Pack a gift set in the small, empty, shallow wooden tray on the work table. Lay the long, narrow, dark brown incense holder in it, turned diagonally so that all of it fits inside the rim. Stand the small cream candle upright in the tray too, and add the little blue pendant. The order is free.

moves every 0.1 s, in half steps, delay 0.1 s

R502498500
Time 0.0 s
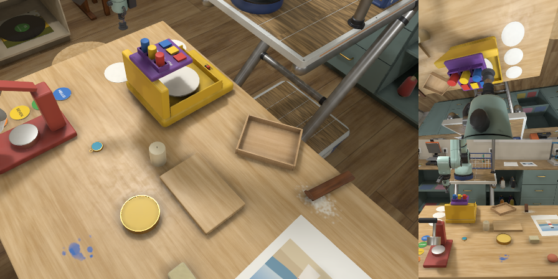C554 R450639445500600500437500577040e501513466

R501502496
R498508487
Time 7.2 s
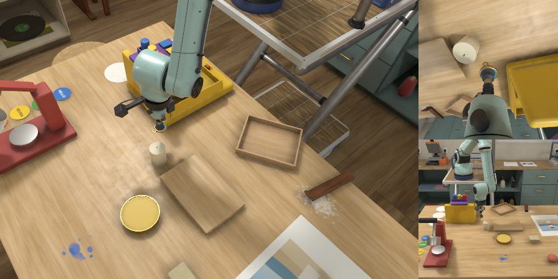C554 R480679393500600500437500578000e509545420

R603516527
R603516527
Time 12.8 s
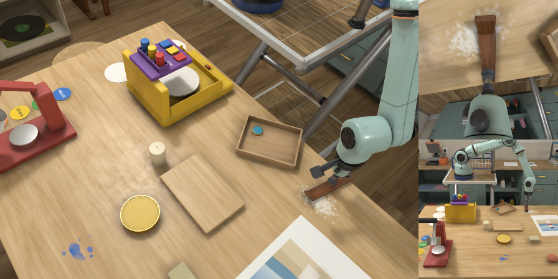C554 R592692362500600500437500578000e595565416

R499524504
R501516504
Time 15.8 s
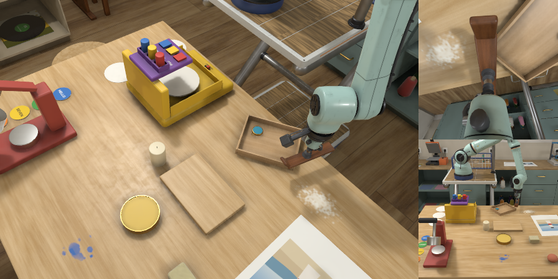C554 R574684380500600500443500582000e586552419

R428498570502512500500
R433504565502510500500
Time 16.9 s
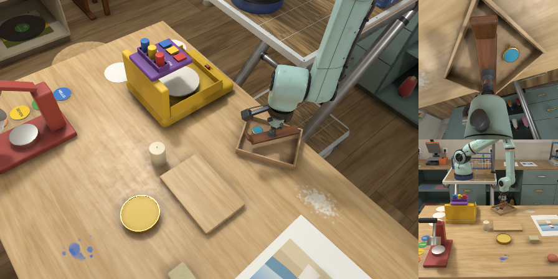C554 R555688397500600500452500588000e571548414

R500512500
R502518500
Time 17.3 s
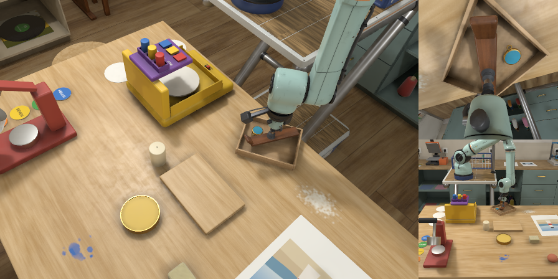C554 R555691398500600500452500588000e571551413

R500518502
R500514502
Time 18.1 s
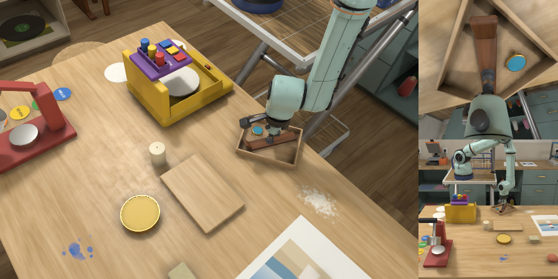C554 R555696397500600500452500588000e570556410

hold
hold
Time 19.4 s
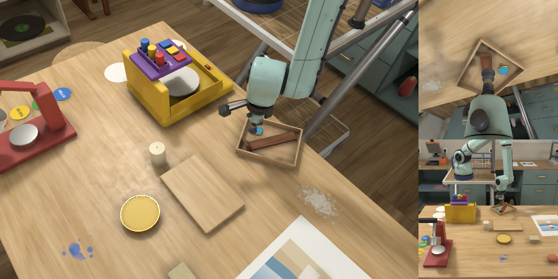C554 R537680393500600500452500588040e557542415

R402488478
R400488477
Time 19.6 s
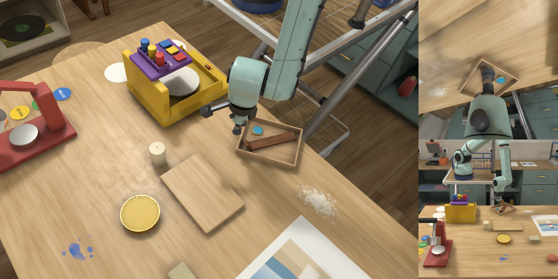C554 R526679391500600500452500588040e549542415

R400488479
R400488479
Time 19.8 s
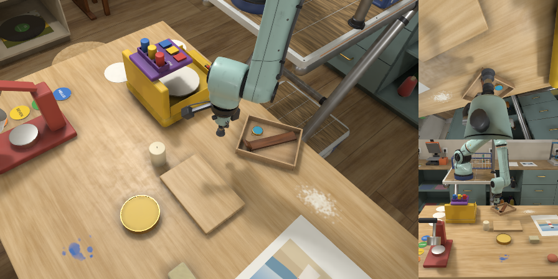C554 R515678388500600500452500588040e541542415

R402488478
R402488478
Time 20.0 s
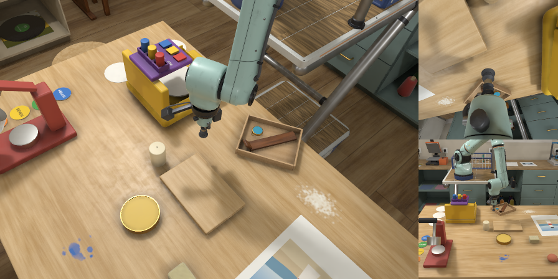C554 R503677386500600500452500588040e533543415

R406488479
R414488482
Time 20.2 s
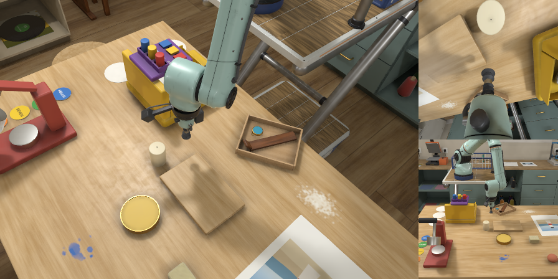C554 R492675383500600500452500588040e525545415

R432490485
R455494490
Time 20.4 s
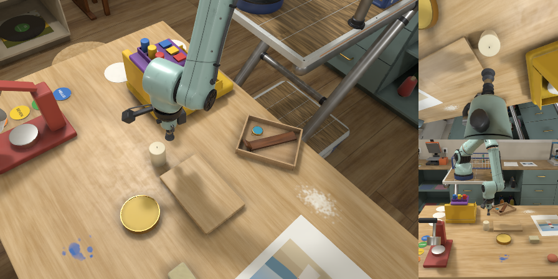C554 R482674381500600500452500588040e519546416

R478494496
R494496499
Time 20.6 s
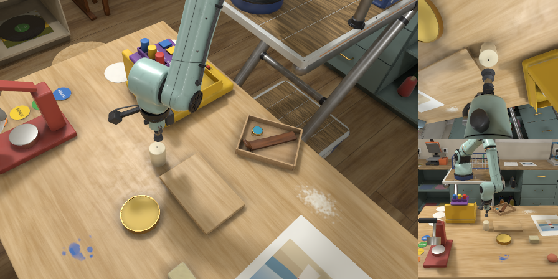C554 R476674380500600500452500588040e516547416

hold
hold
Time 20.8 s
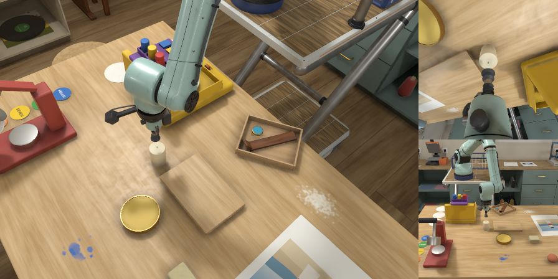C554 R475674380500600500452500588040e515548417

R500498502
hold
R502504502500500500460
R502512502
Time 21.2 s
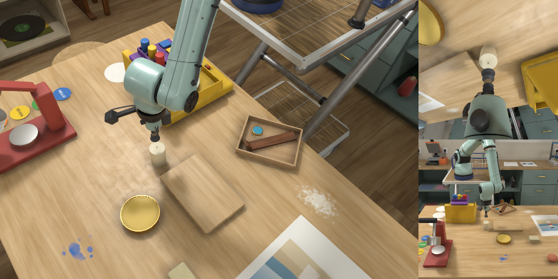C554 R475674380500600500452500588040e515548416

R502524502
R502538502
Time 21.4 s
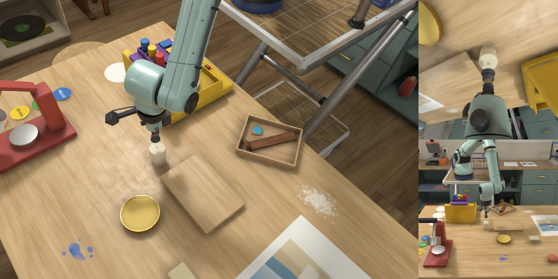C554 R475675380500600500452500588040e515549416

R502540502
R502530502
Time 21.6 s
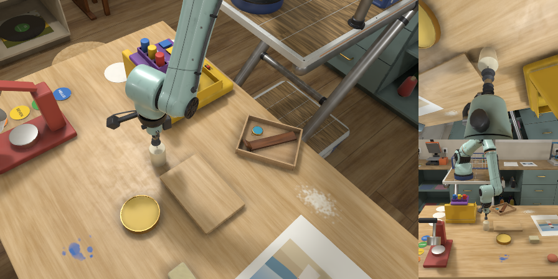C554 R475680380500600500452500588000e514552414

R500518502
R500514502
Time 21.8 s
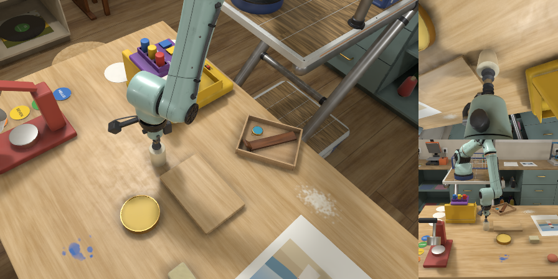C554 R475683380500600500452500588000e513555413

R502508500
hold
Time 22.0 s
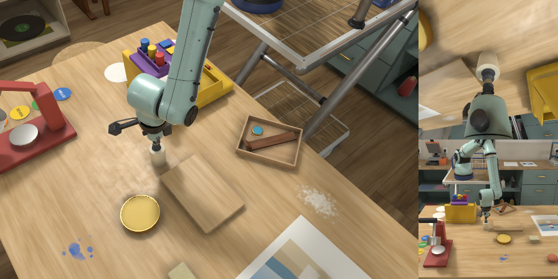C554 R475685380500600500452500588000e513556413

R502502500
R502494500
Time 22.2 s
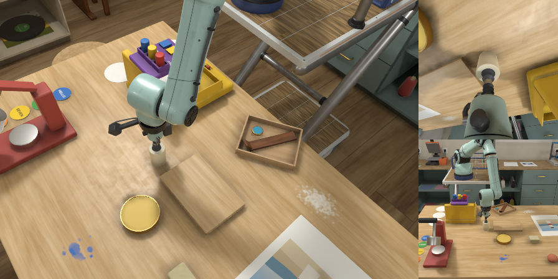C554 R475685380500600500452500588000e513556413

R502476500
R502454502
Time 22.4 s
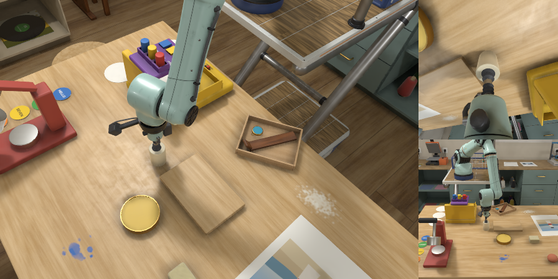C554 R475684380500600500452500588000e513556413

R508444501
R522446502
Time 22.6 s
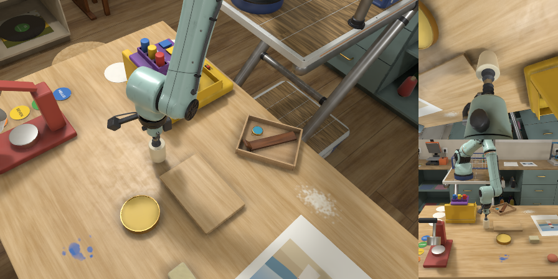C554 R476678380500600500452500588000e514552414

R530462503
R528482503
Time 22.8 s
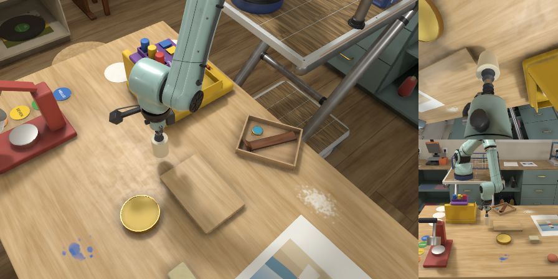C554 R479673380500600500452500588000e516547416

R518494503
hold
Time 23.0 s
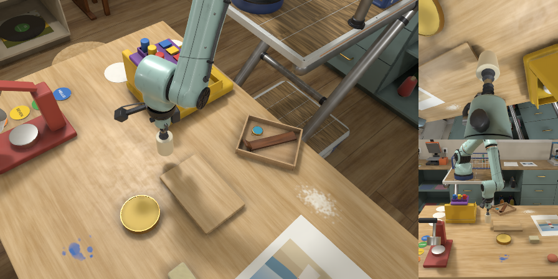C554 R481672380500600500452500588000e519545417

hold
hold
R514498503
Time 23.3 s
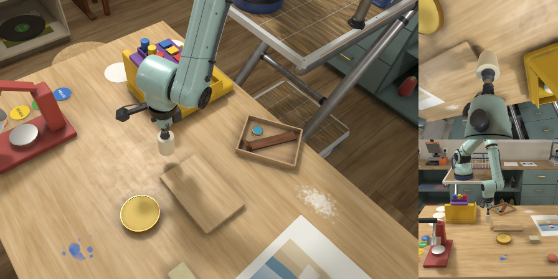C554 R482672380500600500452500588000e519545417

R532498504
R556496506
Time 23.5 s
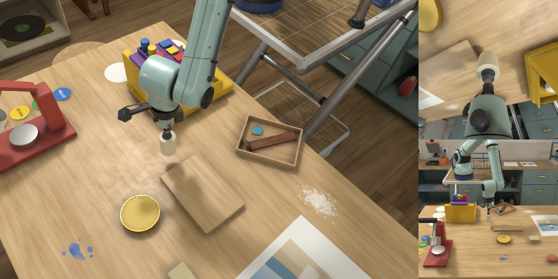C554 R484672381500600500452500588000e520545417

R576496508
R594498509
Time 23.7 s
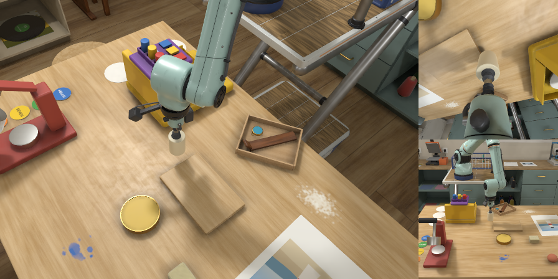C554 R491672381500600500452500588000e524543416

R602498511
R606498511
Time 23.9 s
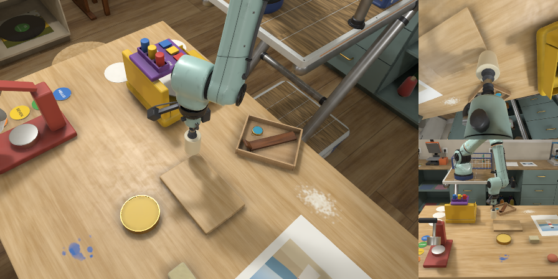C554 R502672382500600500452500588000e531542416

R606498511
R606498511
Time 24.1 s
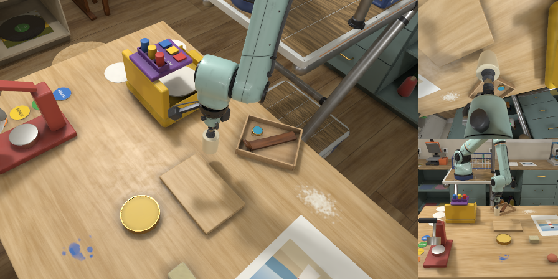C554 R513672383500600500452500588000e539540416

R604498511
R604498511
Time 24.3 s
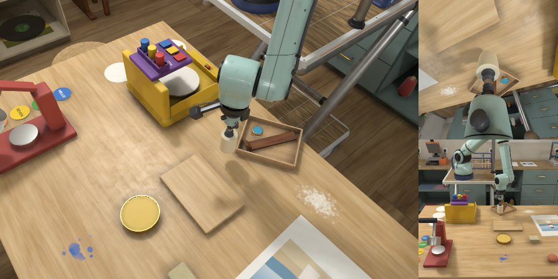C554 R525672384500600500452500588000e548539417

R604498511
R604498511
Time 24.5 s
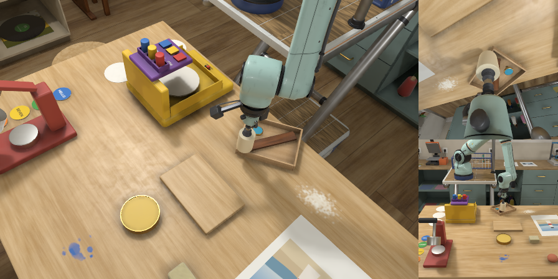C554 R537672385500600500452500588000e557538418

R604502511
R596518510
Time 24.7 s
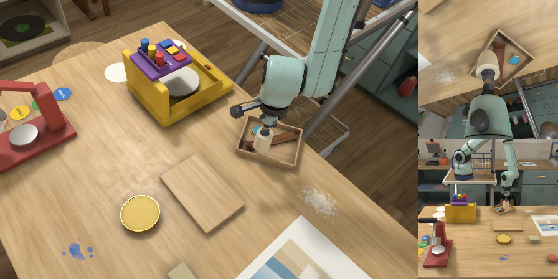C554 R549672386500600500452500588000e566538420

R582532509
R550540507
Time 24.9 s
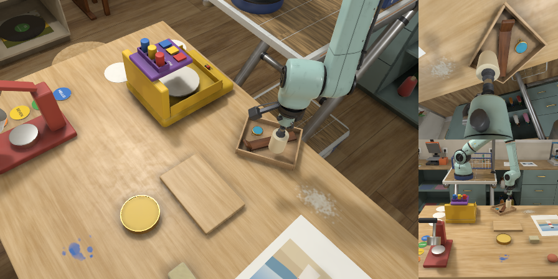C554 R559675387500600500452500588000e574539421

R518542503
R502534500
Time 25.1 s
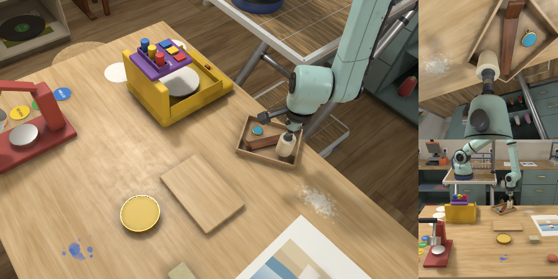C554 R563680387500600500452500588000e578543420

R500518500
R500506502
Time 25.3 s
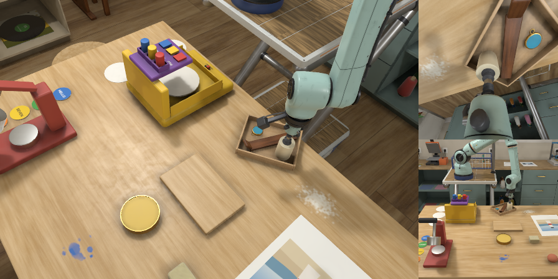C554 R563683387500600500452500588000e579547418

hold
hold
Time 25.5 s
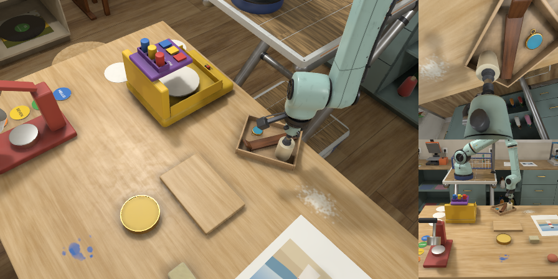C554 R563683387500600500452500588000e578547418

R500502500500500500530
hold
hold
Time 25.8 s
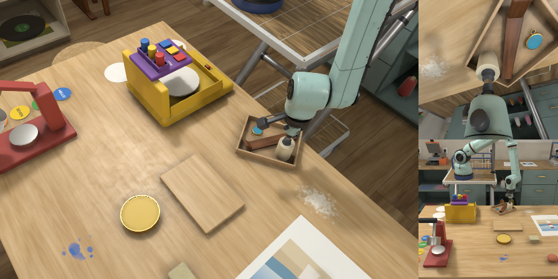C554 R563683387500600500452500588000e578547418

hold
hold
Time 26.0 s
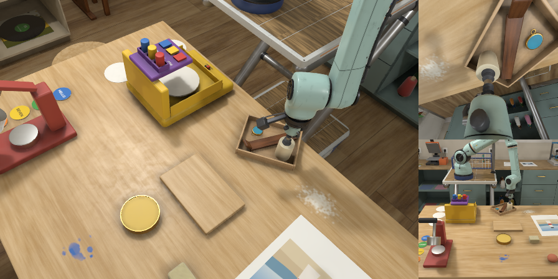C554 R563684387500600500452500588040e578547418

hold
R500496502
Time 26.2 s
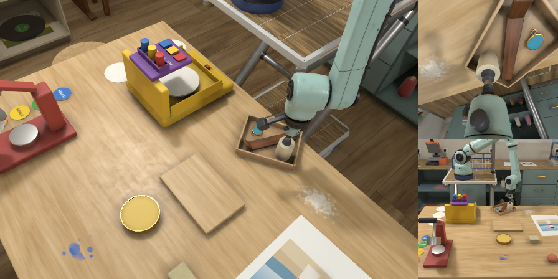C554 R563684387500600500452500588040e578547417

R500488502
R502474502
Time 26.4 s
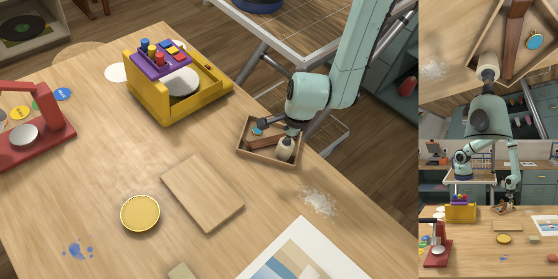C554 R563683387500600500452500588040e578547418

R501450506
R497428514
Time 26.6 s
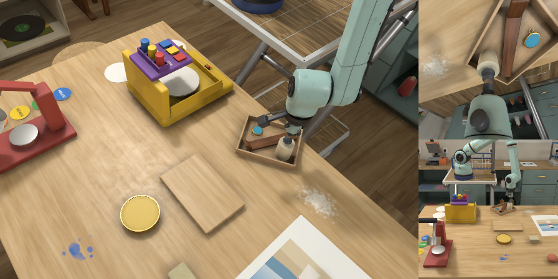C554 R563680387500600500452500588040e578545419

R495422529
R494430546
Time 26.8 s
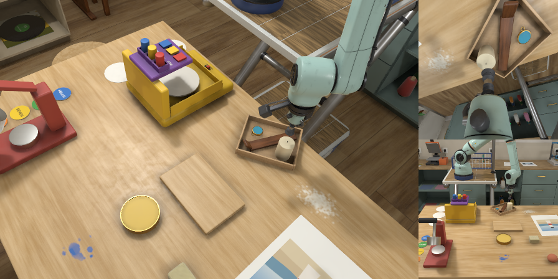C554 R563671389500600500452500588040e578539423

R494452544
R494474531
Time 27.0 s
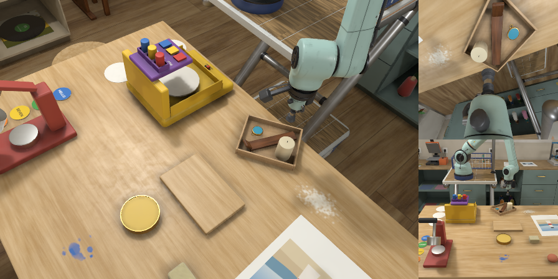C554 R562664394500600500452500588040e577531429

R497488516
hold
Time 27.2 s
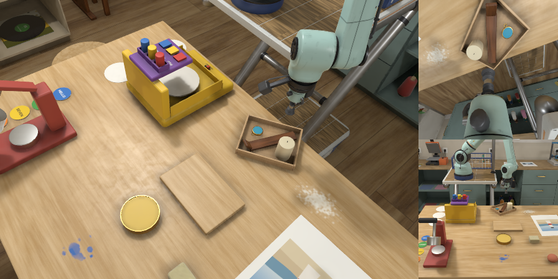C554 R561662397500600500452500588040e577528432

hold
hold
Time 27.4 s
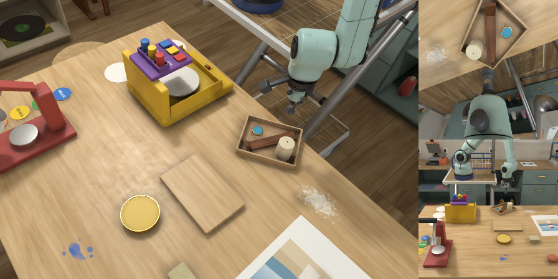C554 R561662397500600500452500588040e577528433

hold
hold
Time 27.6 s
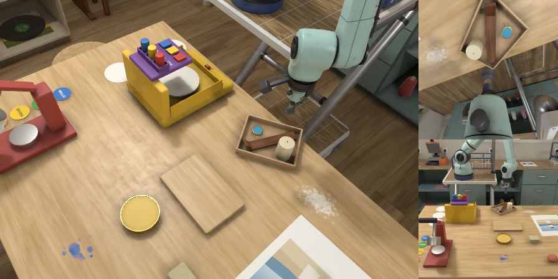C554 R561662397500600500452500588040e577528433

hold
hold
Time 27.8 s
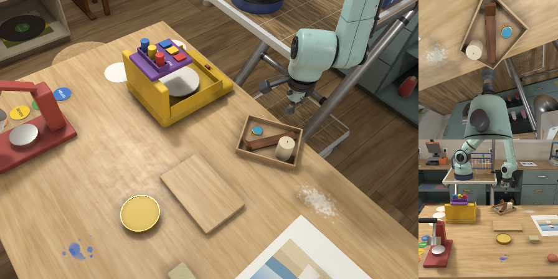C554 R561662397500600500452500588040e577528433

hold
hold
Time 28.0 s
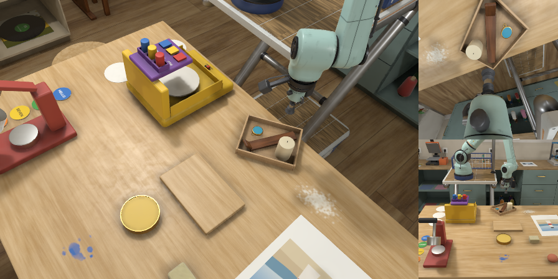C554 R561662397500600500452500588040e577528433

done
